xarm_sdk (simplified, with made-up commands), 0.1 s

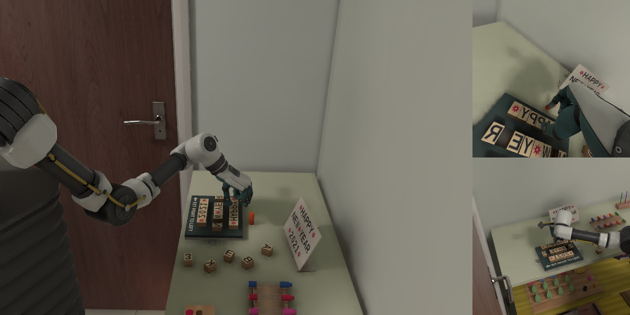R 545 -387 885, 2 0 -100, 41 -91 1, 20, tips 15 22 124, 15 71 125, 7 43 69, -10 41 60, -22 40 54. Base. Camera -385 -855 1583, 79 41 -46, 47 -88 2
arm.set_servo_cartesian([545.0, -387.4, 885.0, 179.6, -0.8, 24.2])
arm.set_gripper_position(175)
arm.move_thumb(15.2, 22.1, 124.3)
arm.move_index(15.1, 70.7, 125.4)
arm.move_middle(6.7, 43.0, 68.7)
arm.move_ring(-10.1, 40.8, 59.6)
arm.move_little(-21.9, 40.3, 54.0)
base.move(0.0, 0.0, 0.0)

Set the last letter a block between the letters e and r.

arm.set_servo_cartesian([512.7, -433.1, 887.0, 179.8, -2.4, 16.7])
arm.set_gripper_position(176)
arm.move_thumb(15.1, 22.4, 124.3)
arm.move_index(15.1, 70.1, 125.5)
arm.move_middle(5.7, 44.0, 73.7)
arm.move_ring(-10.2, 40.7, 63.5)
arm.move_little(-22.0, 39.8, 55.8)
